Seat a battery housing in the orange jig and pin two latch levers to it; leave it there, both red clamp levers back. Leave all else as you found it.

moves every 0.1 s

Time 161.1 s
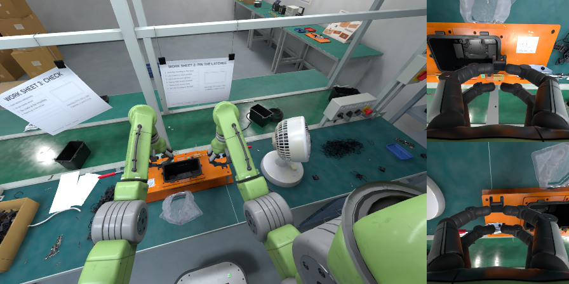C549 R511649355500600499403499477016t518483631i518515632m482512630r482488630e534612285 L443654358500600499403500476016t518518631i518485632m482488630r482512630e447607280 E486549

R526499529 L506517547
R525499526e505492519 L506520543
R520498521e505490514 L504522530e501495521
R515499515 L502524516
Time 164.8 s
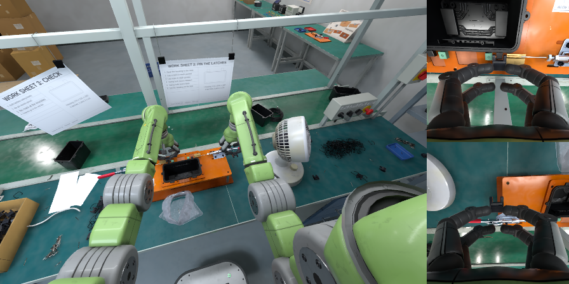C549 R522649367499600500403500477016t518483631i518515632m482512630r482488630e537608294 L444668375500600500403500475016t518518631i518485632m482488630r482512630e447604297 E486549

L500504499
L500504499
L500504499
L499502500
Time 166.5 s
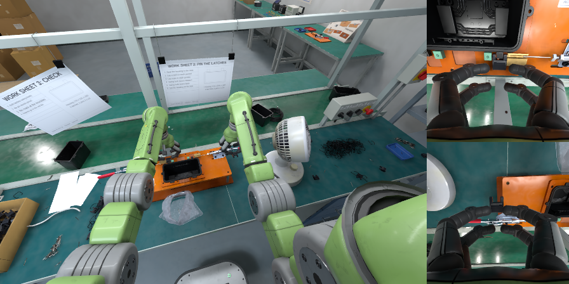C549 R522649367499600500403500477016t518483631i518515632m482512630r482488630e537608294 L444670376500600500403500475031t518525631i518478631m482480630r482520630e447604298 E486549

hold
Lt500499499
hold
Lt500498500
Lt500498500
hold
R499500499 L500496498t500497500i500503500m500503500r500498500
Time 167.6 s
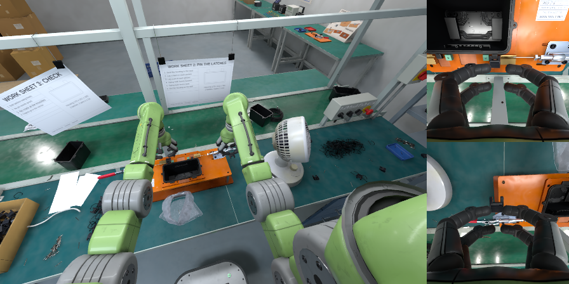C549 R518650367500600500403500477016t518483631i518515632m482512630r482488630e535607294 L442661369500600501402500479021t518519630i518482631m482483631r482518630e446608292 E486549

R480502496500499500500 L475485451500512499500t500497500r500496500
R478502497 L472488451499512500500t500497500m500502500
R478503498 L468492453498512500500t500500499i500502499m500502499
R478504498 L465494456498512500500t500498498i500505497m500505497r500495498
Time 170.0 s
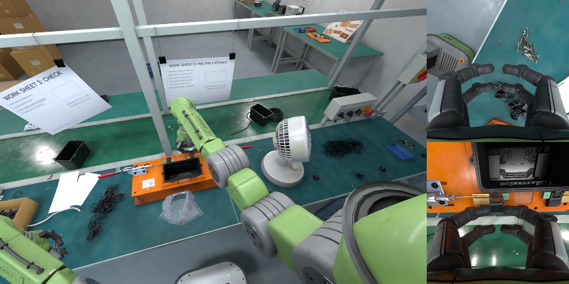C549 R472664382500600499403500476016t518483631i518515631m482512630r482488630e511600315 L360683276502600500427501568012t518514630i518486630m482486630r482514630e428631242 E486549

R501505501 L501519500500500502500
hold
hold
hold
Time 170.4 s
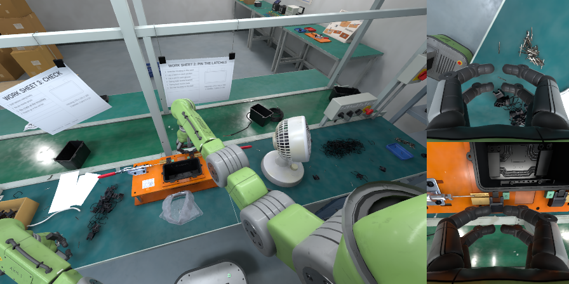C549 R471666382500600500403500476016t518483631i518515631m482512630r482488630e510600315 L360688277500600500427500568012t518514630i518486630m482486630r482514630e428633242 E486549

hold
hold
R502499499 L502499500
R503499499 L503499500
L502499500
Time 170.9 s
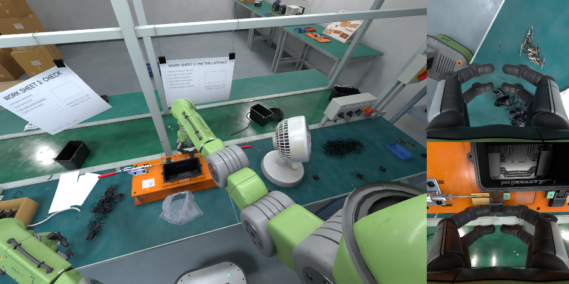C549 R472666382500600500403500476016t518483631i518515632m482512630r482488630e511600315 L360688277500600500427500568012t518514630i518486630m482486630r482514630e428633242 E486549

hold
hold
R501502498
R501504498
hold
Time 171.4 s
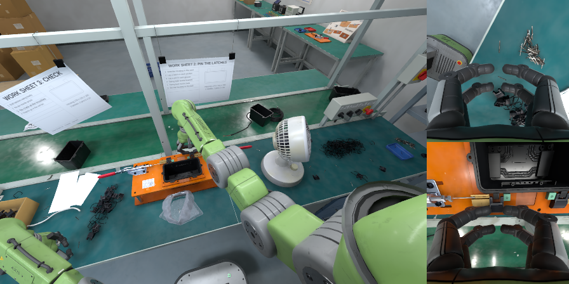C549 R472667382500600500403500476016t518483631i518515632m482512630r482488630e511601315 L360688277500600500427500568012t518514630i518486630m482486630r482514630e428633242 E486549

R502500499
hold
hold
hold
hold
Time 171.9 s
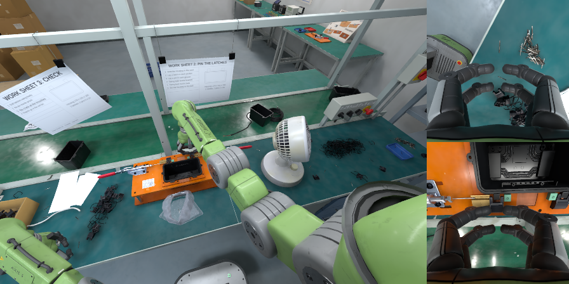C549 R472667382500600500403500476016t518483631i518515632m482512630r482488630e511601315 L360688277500600500427500568012t518514630i518486630m482486630r482514630e428633242 E486549

R500499500
R500501500
R501503499
R502505498
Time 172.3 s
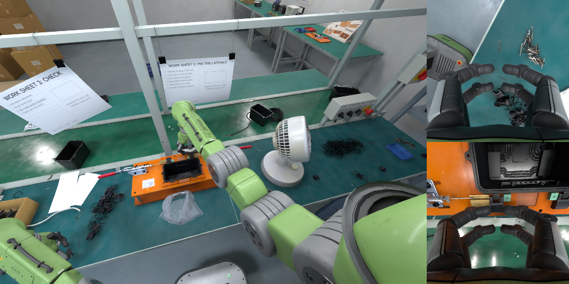C549 R472668382500600500403500476016t518483631i518515632m482512630r482488630e511601315 L360688277500600500427500568012t518514630i518486630m482486630r482514630e428633242 E486549

R502505499
R501504499
R501502500m500499500
R501501500
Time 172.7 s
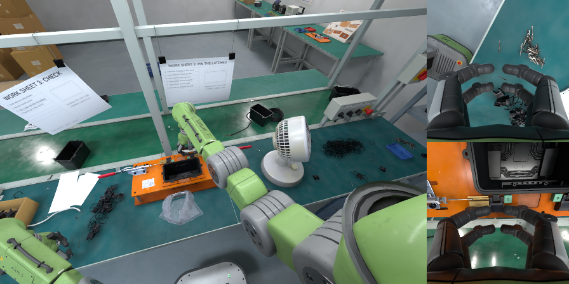C549 R472670382500600500403500476016t518483631i518515631m482511630r482488630e510602315 L360688277500600500427500568012t518514630i518486630m482486630r482514630e428633242 E486549

R501500501501500500500
hold
hold
R501500501
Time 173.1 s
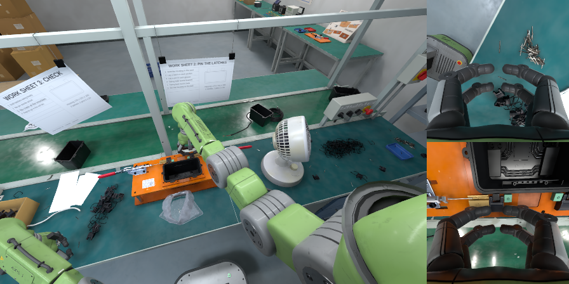C549 R472670383500600500403500476016t518482631i518515631m482511630r482488630e510602316 L360688277500600500427500568012t518514630i518486630m482486630r482514630e428633242 E486549

hold
R501500501i500495498r500501500
hold
Rt500503499
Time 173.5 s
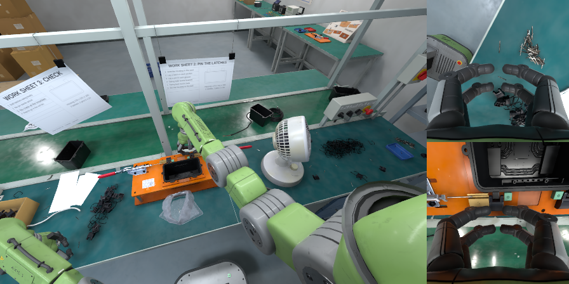C549 R471670383500600501403500476016t518482631i518515631m482511630r482488630e510601316 L360688277500600500427500568012t518514630i518486630m482486630r482514630e428633242 E486549

hold
Rt500502499i500497498
Rt500501500i500499500
Rt500499500i500501500m500501500r500499500
R501500499t500498500i500501500m500502500r500498500
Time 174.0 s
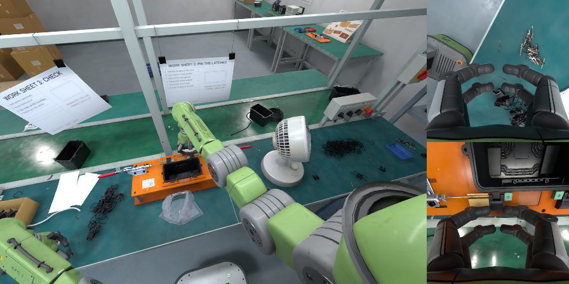C549 R472670383500600501403500476017t518482631i518515631m482511630r482488630e510601316 L360688277500600500427500568012t518514630i518486630m482486630r482514630e428633242 E486549

Rt500497500i500502500m500503500r500497500
Rt500496500i500505500m500506500r500494500
Rt500493500i500507499m500510500r500491500
Rt500495500m500509501
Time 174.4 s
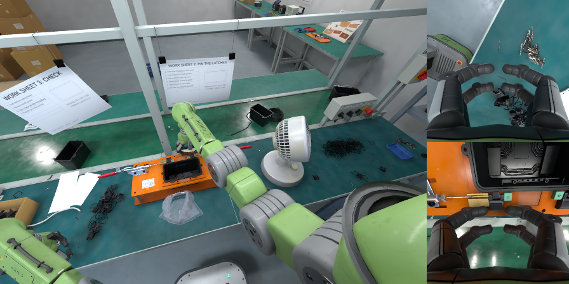C549 R471670383500600501403500476029t518476631i518521631m482519630r482481630e510601316 L360688277500600500427500568012t518514630i518486630m482486630r482514630e428633242 E486549

Rr500495501
Rt500501500
Rt500502499
Rt500502500r500499500
Rt500501500
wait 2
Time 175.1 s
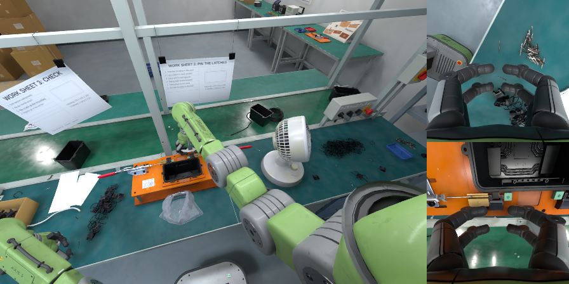C549 R471670383500600501403500476030t518477631i518523630m482523631r482477631e510601316 L360688277500600500427500568012t518514630i518486630m482486630r482514630e428633242 E486549

L495509494500501500500
L489519488
L490521490
L494518493
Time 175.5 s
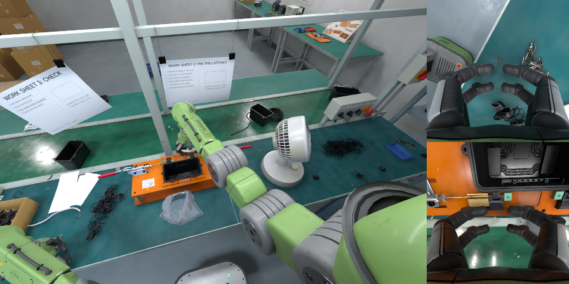C549 R472670383500600501403500476030t518477631i518523630m482523631r482477631e510601316 L356696274501600500428501569012t518514630i518486630m482486630r482514630e426635242 E486549

L498513497
L500508499
L501504499
hold
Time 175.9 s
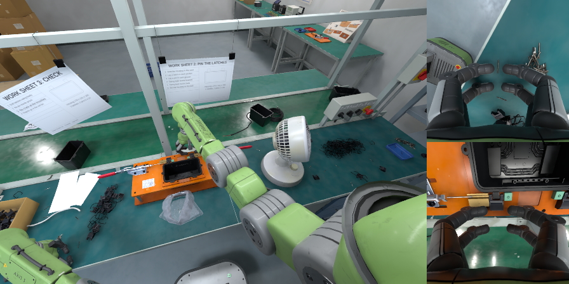C549 R472670383500600501403500476030t518477631i518523630m482523631r482477631e510601316 L355699273500600500428500569012t518514630i518486630m482486630r482514630e426636241 E486549

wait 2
Lt500500501
Lt500497501i500502501m500502501r500498501
Lt500495500i500504500m500505500r500496500
Lt500495500i500505500r500495500
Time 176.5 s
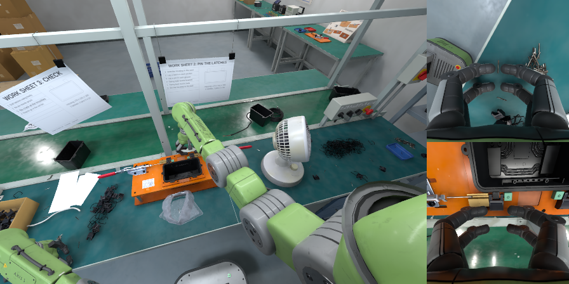C549 R471670383500600501403500476030t518477631i518523630m482523631r482477631e510601316 L355699273500600500428500569005t518510630i518489630m482489631r482512630e426636241 E486549

Lt500496500i500505500m500505500r500495500
Lt500497500i500505500m500505500r500495500
Lt500497500i500505500m500505500r500495500
L502500500t500499500i500501500m500501500r500498500
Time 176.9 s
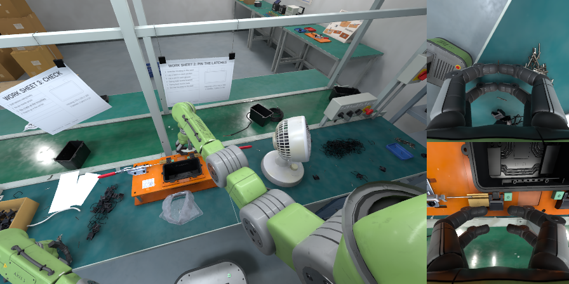C549 R471670383500600501403500476030t518477631i518523630m482523631r482477631e510601316 L355699273500600500428500569000t518507631i518494631m482493631r482507631e426636241 E486549

Lt500499499i500503498m500503498r500497498
Lt500497498i500506497m500506497r500494497
hold
hold
